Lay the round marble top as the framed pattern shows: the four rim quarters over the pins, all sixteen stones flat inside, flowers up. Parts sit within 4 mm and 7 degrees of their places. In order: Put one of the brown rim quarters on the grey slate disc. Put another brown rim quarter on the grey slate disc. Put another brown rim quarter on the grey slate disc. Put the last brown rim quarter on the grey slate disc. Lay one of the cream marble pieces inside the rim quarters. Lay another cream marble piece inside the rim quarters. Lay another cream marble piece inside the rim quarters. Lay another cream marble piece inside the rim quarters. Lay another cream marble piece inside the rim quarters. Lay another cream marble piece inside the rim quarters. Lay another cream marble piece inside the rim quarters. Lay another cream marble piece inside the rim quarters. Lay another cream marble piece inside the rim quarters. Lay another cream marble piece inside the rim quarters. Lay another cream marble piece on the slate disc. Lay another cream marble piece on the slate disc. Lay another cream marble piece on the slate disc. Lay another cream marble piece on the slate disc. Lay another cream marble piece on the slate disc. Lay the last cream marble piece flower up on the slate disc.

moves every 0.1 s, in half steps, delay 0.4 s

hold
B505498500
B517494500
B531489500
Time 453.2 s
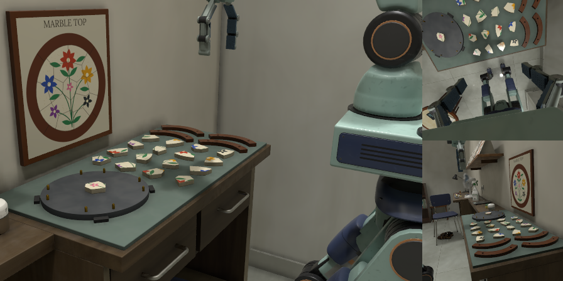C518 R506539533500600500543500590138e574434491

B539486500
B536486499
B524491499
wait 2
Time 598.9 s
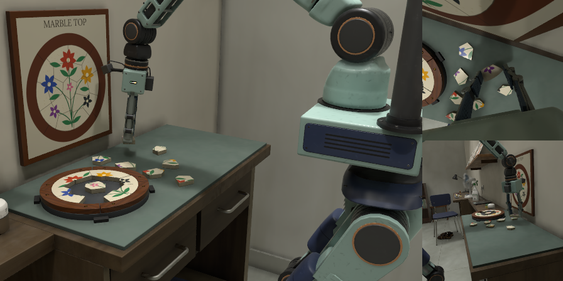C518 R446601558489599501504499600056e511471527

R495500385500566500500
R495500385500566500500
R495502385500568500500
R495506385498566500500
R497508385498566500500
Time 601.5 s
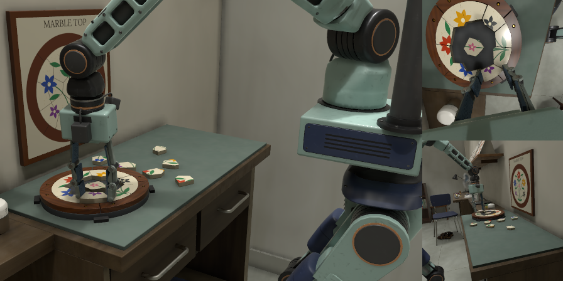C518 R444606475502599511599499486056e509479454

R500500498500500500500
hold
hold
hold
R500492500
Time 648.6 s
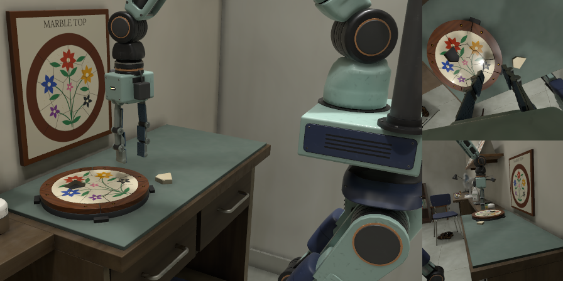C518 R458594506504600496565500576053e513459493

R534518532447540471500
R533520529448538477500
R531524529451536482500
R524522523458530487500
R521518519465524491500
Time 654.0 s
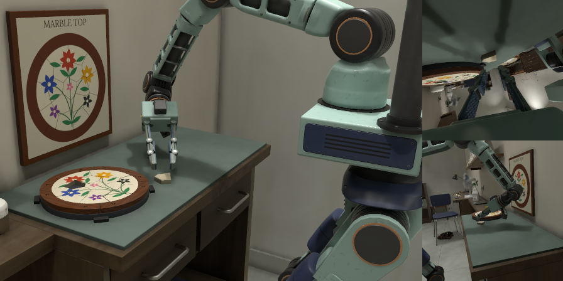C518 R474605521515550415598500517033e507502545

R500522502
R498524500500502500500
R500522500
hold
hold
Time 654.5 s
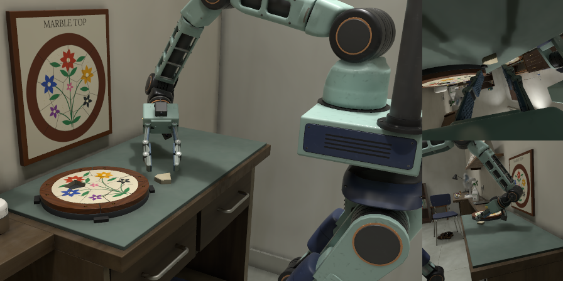C518 R474607521512550414599500514053e507503546

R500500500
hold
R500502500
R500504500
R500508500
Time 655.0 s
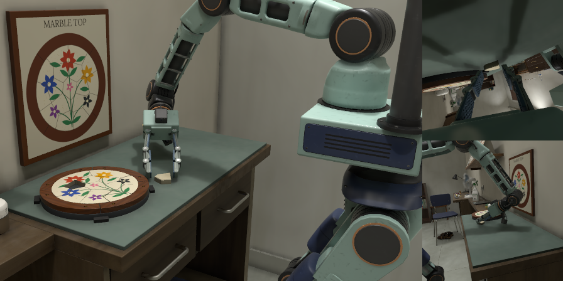C518 R474611521511550414599500513053e507506546

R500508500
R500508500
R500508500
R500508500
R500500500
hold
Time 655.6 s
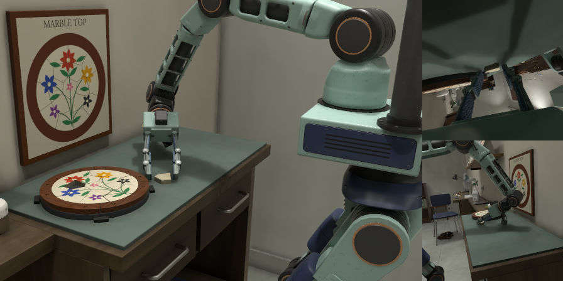C518 R474613521512550414599500513053e507508547

hold
hold
hold
hold
R498500500
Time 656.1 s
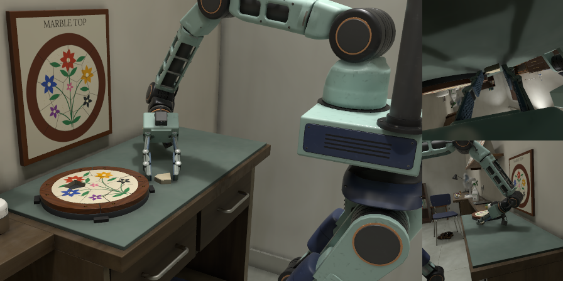C518 R474613521512550414599500513053e507508547

R498498500500500500480
hold
hold
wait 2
R500500500500500500491
hold
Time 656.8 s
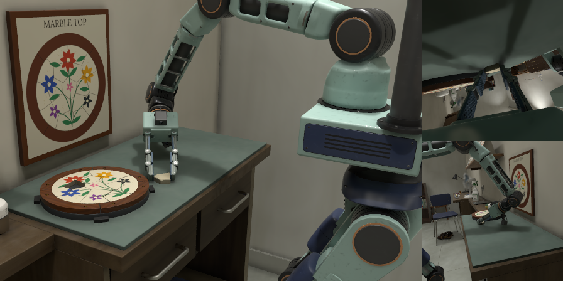C518 R473613521512550414599500513040e507508547

R500494500
R500488500
R500480500
R500474498
R500472500
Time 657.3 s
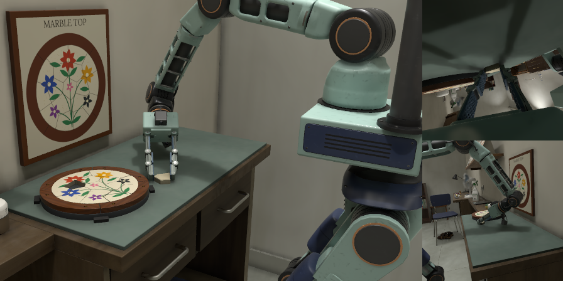C518 R473613521511550414599500513039e507508547

R500474500
R502484500
R500494500
hold
hold
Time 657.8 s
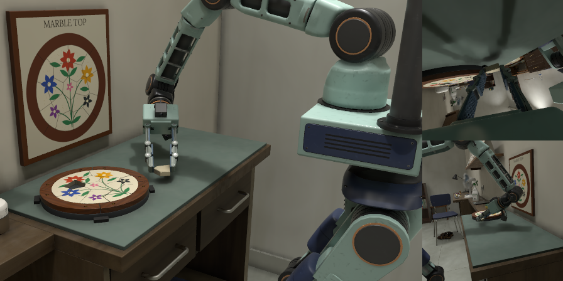C518 R473607521511550414599500513039e507503546

R502480500512500502500
R504464499526500503500
R505470497540498506500
R507490497550498506500
R509500498560500506500
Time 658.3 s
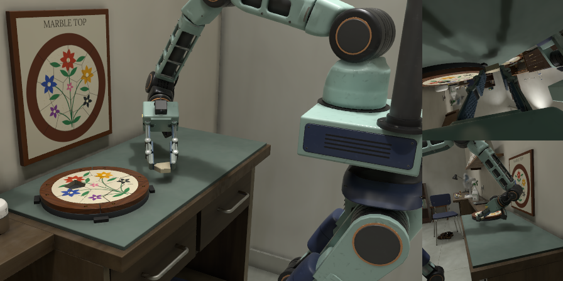C518 R474605521511551415599500513039e508501546

R511500498566500507500
R509498498570500508500
R508498500570500506500
R510500500570500506500
R511502498568500508500e515466358
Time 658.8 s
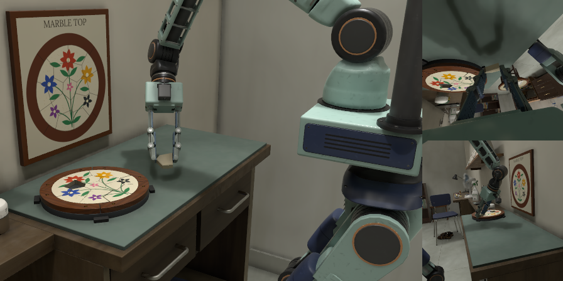C518 R475601521507583445599500513039e511474530

R507500497562500507500e510490361
R505502497556500505500
R505504497552500505500e501536337
R507502497552500505500e507558326
R508502500554500505500e517582316
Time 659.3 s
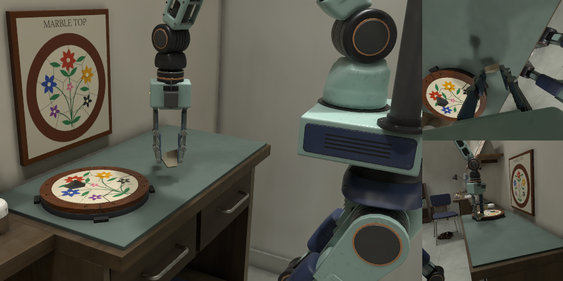C518 R479601521499600505599500513039e517456496

R506502499556500507500
R506504499560500508500
R504502499556500507500
R504500499548500506500
R504500499532500504500
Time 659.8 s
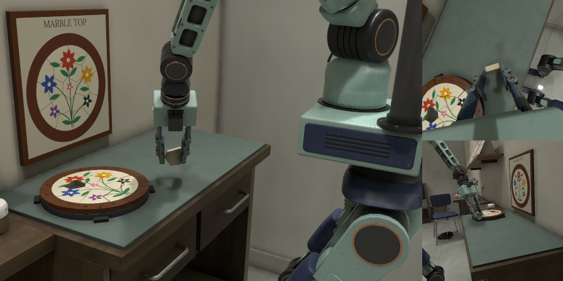C518 R481601520494586550599499513039e519466454

R502502500518500502500
R502514500510500500500
R500530500
R500538500
R500536500
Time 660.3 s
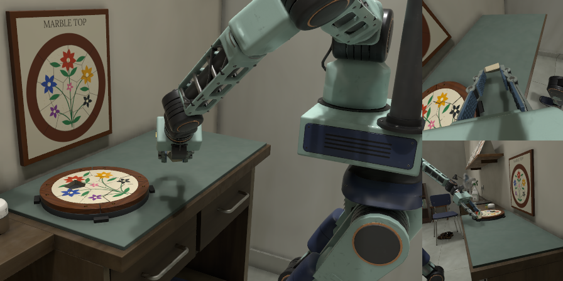C518 R482601520489560580599500513039e535501417

R500526500
hold
hold
hold
hold
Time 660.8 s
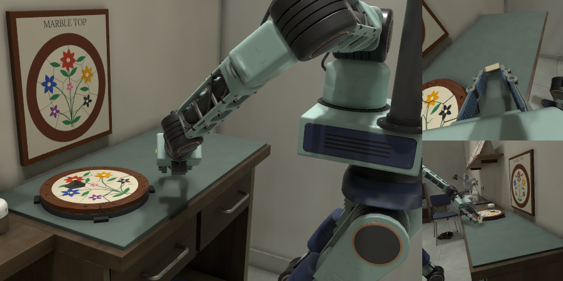C518 R482609520490557582599499513039e535511414

R500504500
R500508500
R500510500
R500508498
R500508498
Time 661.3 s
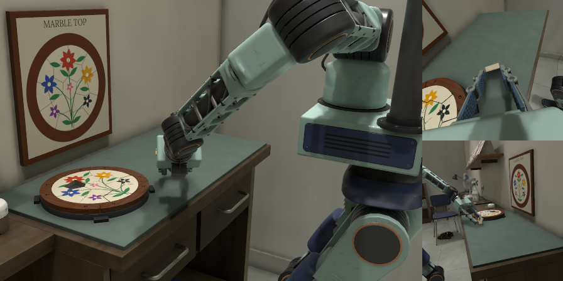C518 R482609520490557581599499513039e535512415

R500508500
R500510502
R500500500
hold
hold
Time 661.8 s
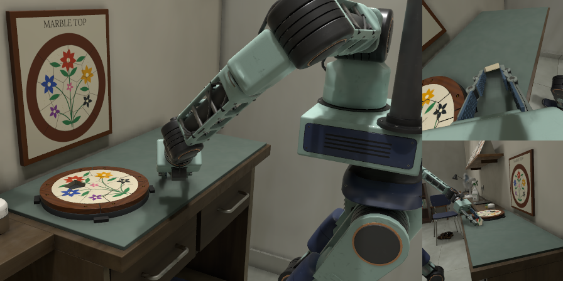C518 R482612520490557582599499513039e534514414

hold
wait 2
R500500502500500502525
hold
hold
R500498500
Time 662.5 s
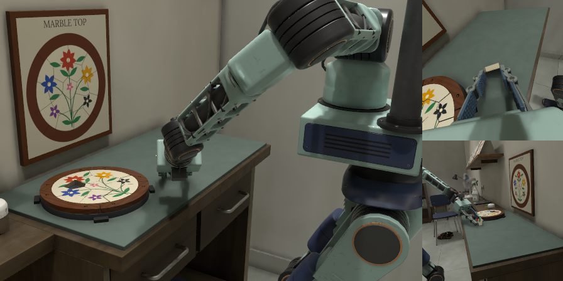C518 R482612520490557581599499513039e535514414

R500488500
R500480500
R500486500
R500494500
hold
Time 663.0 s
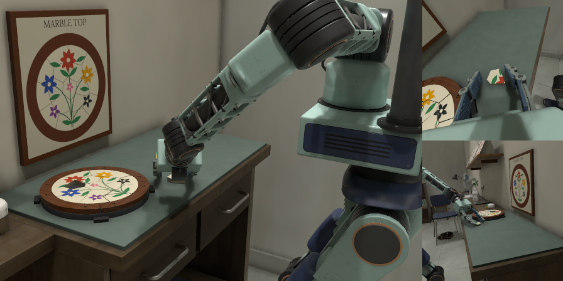C518 R482612520489557581599500513065e535514414

hold
R500492500
R500482500
R500468500
R500460500498500500500
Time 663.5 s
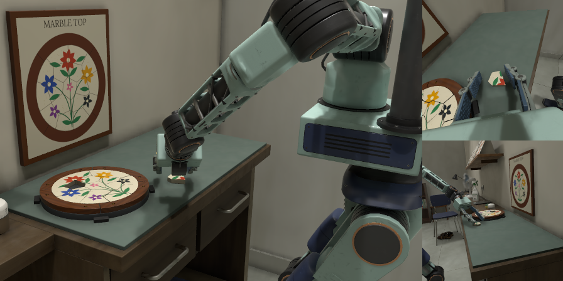C518 R482609520489557581599500513065e535511414

R500472500488498498500
R500488502476498497488
R501498504462498494500
R501500504451496492500
R501498504449496492500
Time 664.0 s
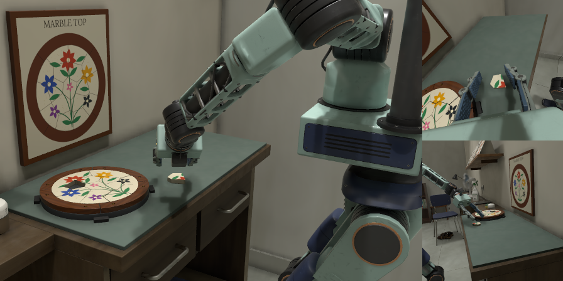C518 R482603520489558581599500513065e536506415

R500496502449496492500e455370679
R500496500451496492500
R500496502453496492500e487420683
R499498504453496492500e498444671
R502498502456496493500
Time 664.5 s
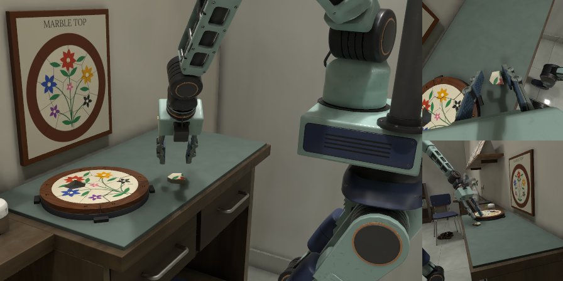C518 R482601521491583555599500516053e523473441

R502498500461496492500
R500498500469496494500
R498500500480498496500
R500500498490500498500
hold
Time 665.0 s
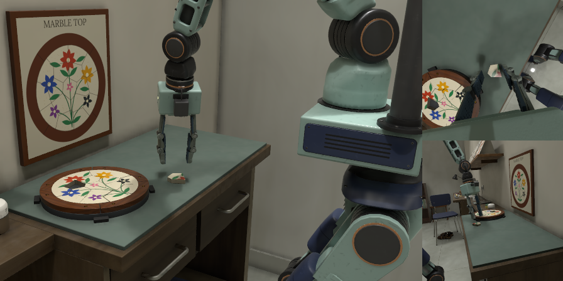C518 R483601521497599516598500520053e519454486

R500502500498500500500
R500502500
hold
R501514496
R501538494500498500500
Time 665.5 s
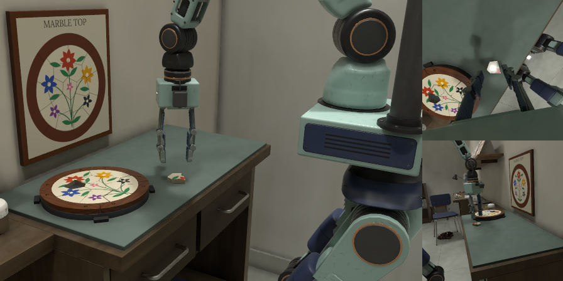C518 R482600521500600500598500522053e520453500

R501550496
R498544498
R498530498
R500518500
R500508500
